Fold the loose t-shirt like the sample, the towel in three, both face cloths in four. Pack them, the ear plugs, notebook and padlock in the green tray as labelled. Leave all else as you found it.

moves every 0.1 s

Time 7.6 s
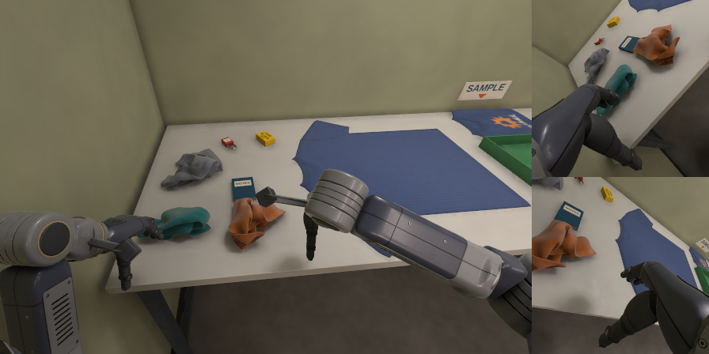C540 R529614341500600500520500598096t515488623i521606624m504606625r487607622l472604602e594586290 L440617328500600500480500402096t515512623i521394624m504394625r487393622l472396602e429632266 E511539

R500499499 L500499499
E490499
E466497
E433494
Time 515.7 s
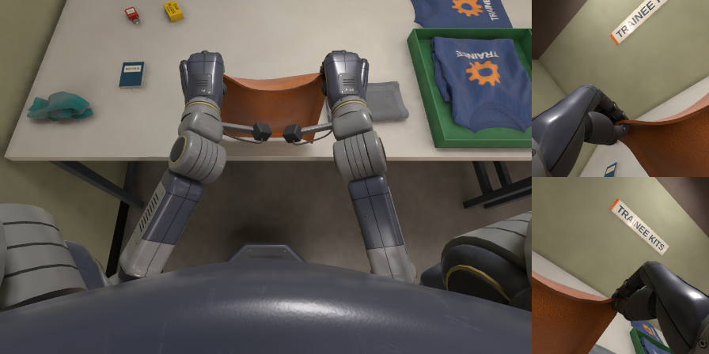C569 R535608351500571571499429571000t515540625i521552626m504551625r487547621l472549609e560627231 L479608351498571571502571429000t515462625i520448626m502452626r487453622l472451610e440628239 E500569

R500499499
hold
hold
R500499498
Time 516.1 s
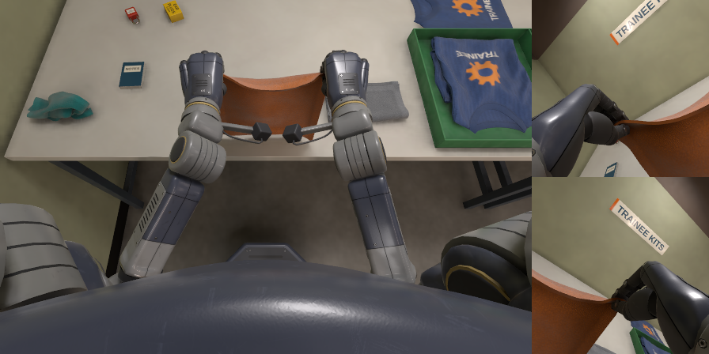C569 R535608351500571571499429571000t515540625i521552626m504551625r487547621l472549609e560627231 L479608351498571571502571429000t515462625i520448626m502452626r487453622l472451610e440628239 E500569

hold
L501499498
hold
hold
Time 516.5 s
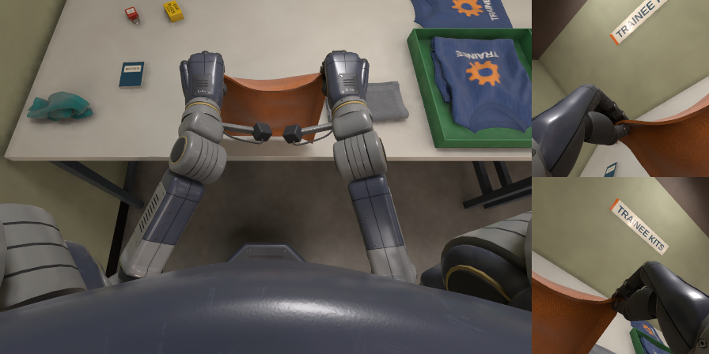C569 R535608350500571571499429571000t515540625i521552626m504551625r487547621l472549609e561627231 L479608351498571571502571429000t515462625i520448626m502452626r487453622l472451610e440628239 E500569

hold
hold
hold
hold
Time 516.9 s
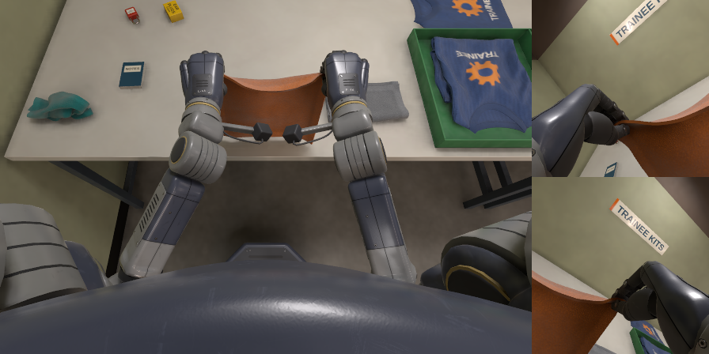C569 R535608350500571571499429571000t515540625i521552626m504551625r487547621l472549609e561627231 L479608351498571571502571429000t515462625i520448626m502452626r487453622l472451610e440628239 E500569

hold
hold
hold
hold
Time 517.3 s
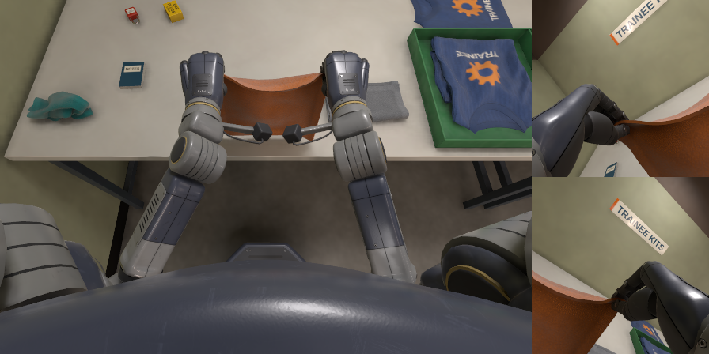C569 R535608350500571571499429571000t515540625i521552626m504551625r487547621l472549609e561627231 L479608351498571571502571429000t515462625i520448626m502452626r487453622l472451610e440628239 E500569

hold
hold
hold
hold
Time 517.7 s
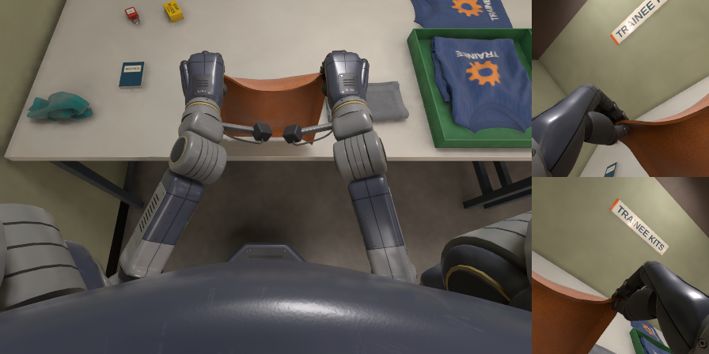C569 R535608350500571571499429571000t515540625i521552626m504551625r487547621l472549609e561627231 L479608351498571571502571429000t515462625i520448626m502452626r487453622l472451610e440628239 E500569

hold
hold
hold
hold
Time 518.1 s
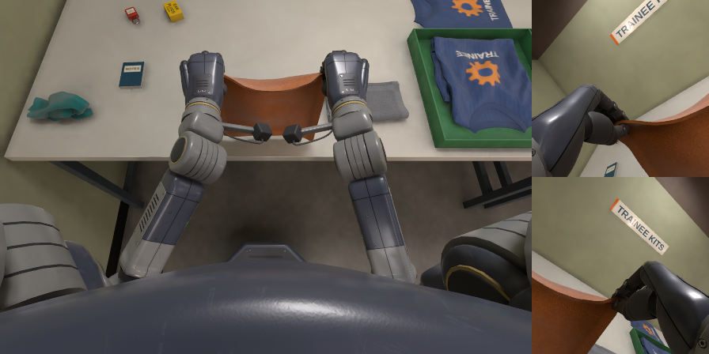C569 R535608350500571571499429571000t515540625i521552626m504551625r487547621l472549609e561627231 L479608351498571571502571429000t515462625i520448626m502452626r487453622l472451610e440628239 E500569

hold
hold
hold
hold
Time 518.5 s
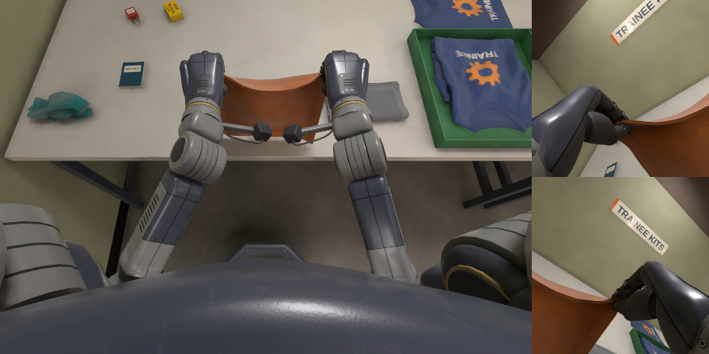C569 R535608350500571571499429571000t515540625i521552626m504551625r487547621l472549609e561627231 L479608351498571571502571429000t515462625i520448626m502452626r487453622l472451610e440628239 E500569

hold
R500503501 L499504502
R501507505500501500500 L498508505499501500500
R502512509499501500500 L497512509
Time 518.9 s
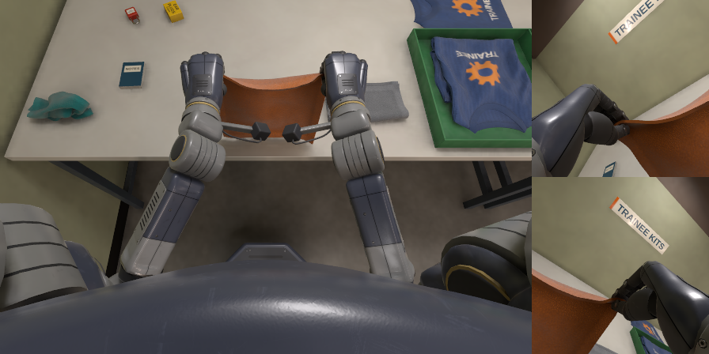C569 R535610352500571570500430571000t515540625i521552626m504551625r487547621l472549609e560627231 L478610353499571570502570429000t515462625i520448626m502452626r487453622l472451610e440628239 E500569

R501515512499501500500 L498515512499500500500
R501515514499501500500 L499515513498500500500
R501514515499501501500 L499514514
R501513515498500500500 L500513515499500500500
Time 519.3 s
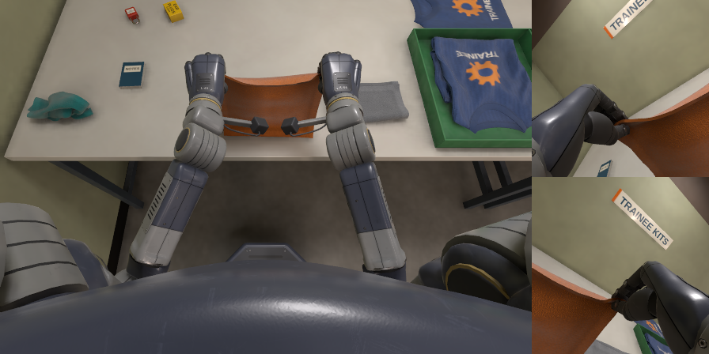C569 R536617359501573569501431573000t515540625i521552626m504551625r487547621l472549609e559628235 L478618359498573568501568427000t515462625i520448626m502452626r487453622l472451610e443628240 E500569

R500512516498500500500 L500512516498500500500
R499512517 L500511517
R500512517499500500500 L500511517499500500500
R500511517498500500500 L500512517498500500500
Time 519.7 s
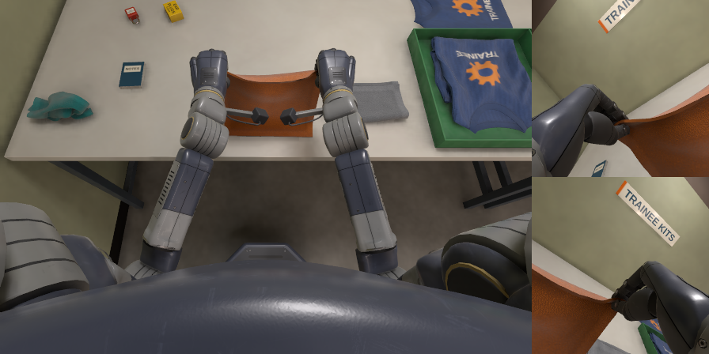C569 R536623367501574567501433574000t515540625i521552626m504551625r487547621l472549609e557629241 L478623367499575566501566425000t515462625i520448626m502452626r487453622l472451610e449629245 E500569

R500511517498500500500 L500511517498500500500
R500511517498500500500 L500511517
R500511517 L500511517499500500500
R500512516499500500500 L500512517498500500500
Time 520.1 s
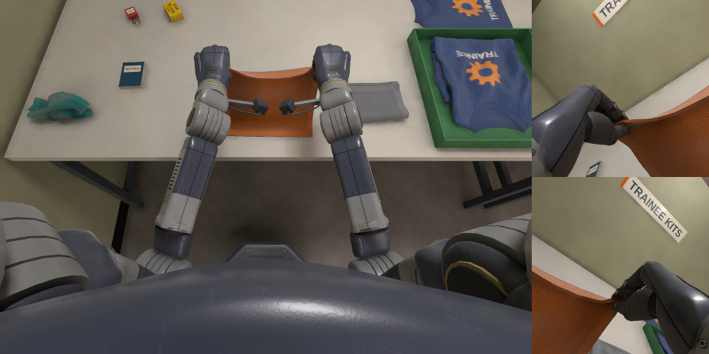C569 R536629375501576565501435576000t515540625i521552626m504551625r487547621l472549609e555629248 L478629375498576564501564424000t515462625i520448626m502452626r487453622l472451610e454629250 E500569

R500513516499500500500 L500513516e515498511
R500513516499500500500 L500513515499500500500
R500513515 L501513515
R500514515499500500500 L499513515
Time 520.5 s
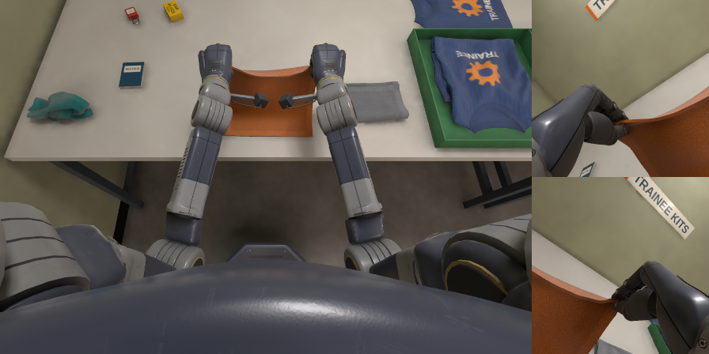C569 R536635382501577563501437577000t515540625i521552626m504551625r487547621l472549609e553629254 L479635382498578563501563422000t515462625i520448626m502452626r487453622l472451610e460628255 E500569

R500514515 L499514515499500500500
R500514515499500500500 L499515515
R500514515 L500514515
R500514514 L500514514499500500500
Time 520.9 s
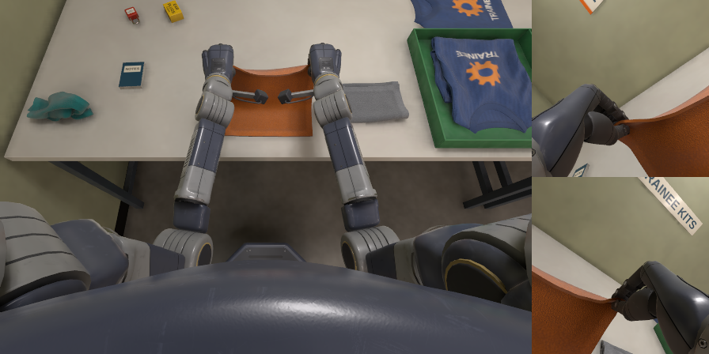C569 R536642389501578562501438578000t515540625i521552626m504551625r487547621l472549609e552628260 L479642389499578562501562422000t515462625i520448626m502452626r487453622l472451610e464627260 E500569

R500515513499500500500 L500515514
R500515513 L500515513
R500514514 L499515513
R500516513 L499516513
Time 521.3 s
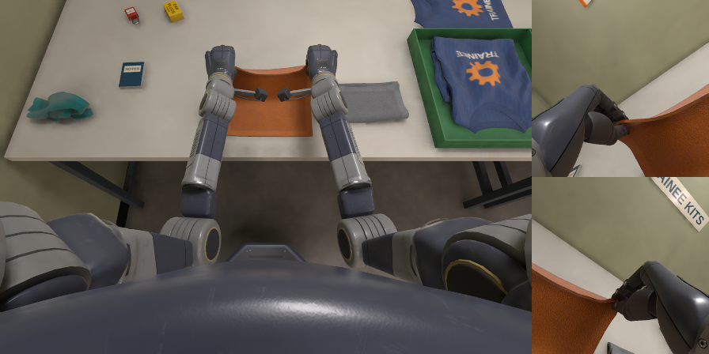C569 R536649396500579561501439579000t515540625i521552626m504551625r487547621l472549609e550626266 L478649396498579561501561421000t514462625i520448626m502452626r487453622l472451610e468625266 E500569

R500515512 L499516512
R500512509 L500512509
R500509506 L501508506
R500504502 L501504502
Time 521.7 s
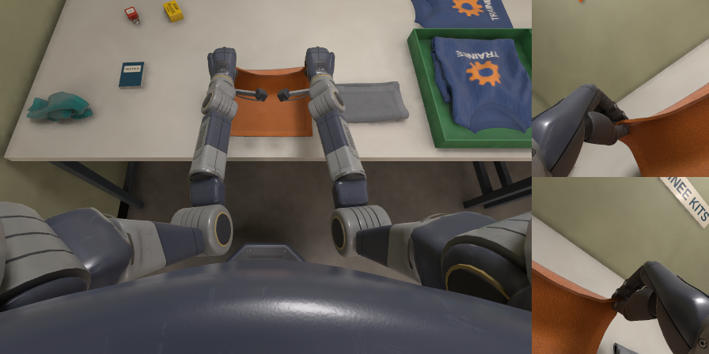C569 R536654400500579561501439579000t515540625i521552626m504551625r487547621l472549609e547625270 L479655400499579561501561421000t514462625i520448626m502452626r487453622l472451610e473622270 E500569

R499500500
hold
hold
hold
hold
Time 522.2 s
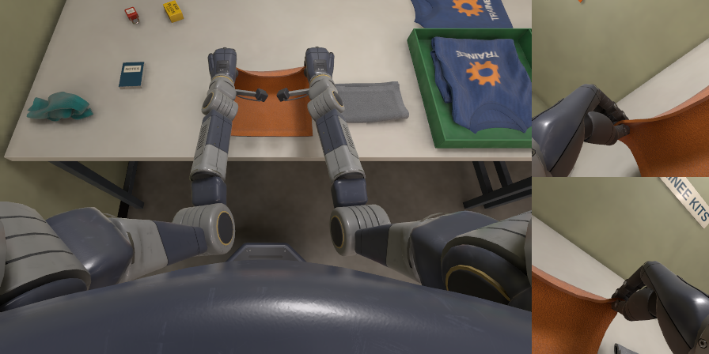C569 R536654400500579561501439579000t515540625i521552626m504551625r487547621l472549609e547625271 L479655400498579562501562421000t514462625i520448626m502452626r487453622l472451610e474621271 E500569

R500499495 L499498496499500500500
R500498491499500500500 L499498492
R500498487498500500500 L498498488498499499500
R500498484497501500500 L500497485497499499500
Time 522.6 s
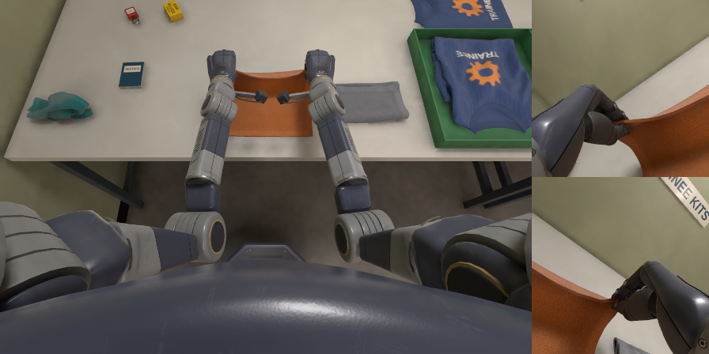C569 R536654396500580560501440580000t515541625i521552626m504551625r487547621l472549609e549626268 L478654396499580559502559420000t514462625i520448626m502452626r487453622l472451610e470623268 E500569

R499499482497500500500 L500499483497500500500
R499499482497500500500 L500499483497500500500
R500499483 L499499483e495504488
R500500483499500500500 L500499483499500500500
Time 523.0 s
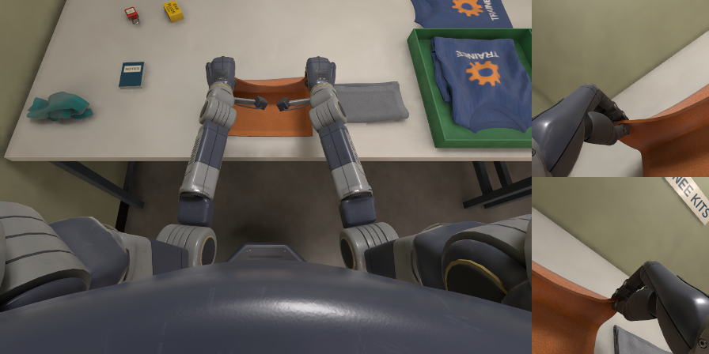C569 R536654389501582557501443582000t515541625i521552626m504551625r487547621l472549609e552627262 L478654389498582557503557418000t514462625i520448626m502452626r487453622l472451610e466626262 E500569

R500501482 L500500483
R500500482 L500501483
R499501483 L500502482
R500503483501500500500 L500503482501500500500
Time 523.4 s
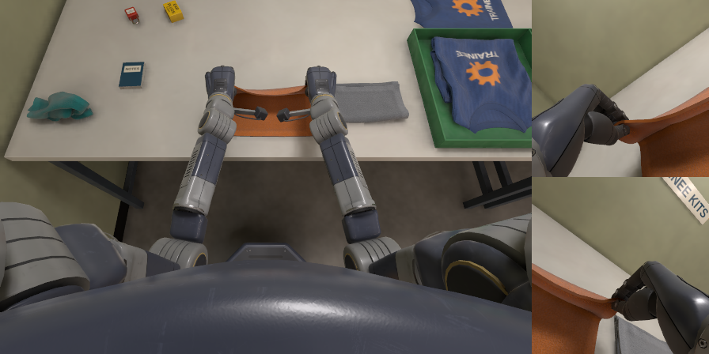C569 R536655381501582557501443582000t515541625i521552626m504551625r487547621l472549609e553629255 L478655382498582557502557418000t515462625i520448626m502452626r487453622l472451610e462628256 E500569

R500505483 L500504483
R499506483502500500500 L500506483502500500500
R500507484502500500500 L500507484
R500507484502500500500 L500507484502500500500
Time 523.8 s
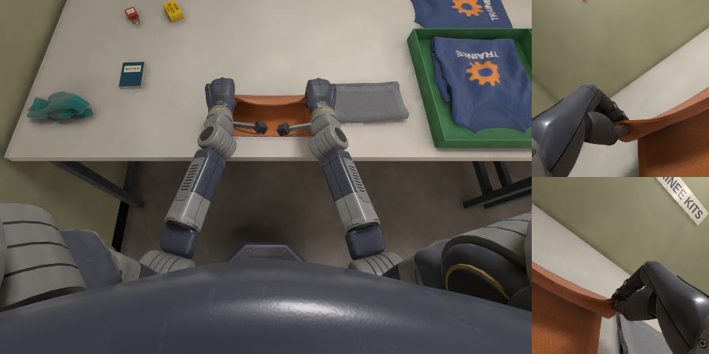C569 R536657374501581559501441581000t515541625i521552626m504551625r487547621l472549609e555629248 L478657375498581559503559419000t515462625i520448626m502452626r487453622l472451610e456629250 E500569

R500508485503500500500 L500509485502500500500
R500510486503500500500 L500511486503500500500
R500512486503500500500 L501511486503500500500
R500512487503500500500 L500512487503500500500
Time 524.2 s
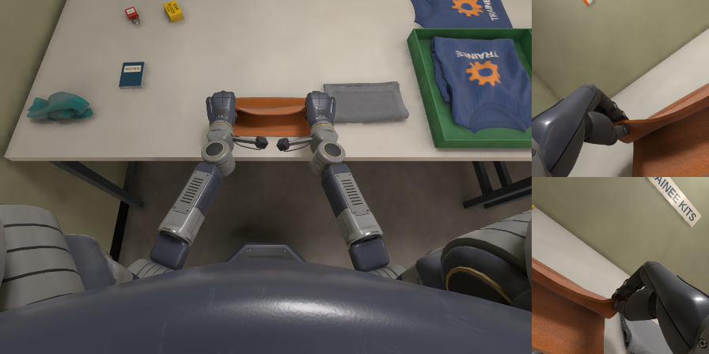C569 R536662368501578562501438578000t515540625i521552626m504551625r487547621l472549609e557629242 L478662369498578562502562422000t515462625i520448626m502452626r487453622l472451610e450629245 E500569

R500510490503500500500 L500510490503500500500
R500506493 L500507492
R500503496
hold
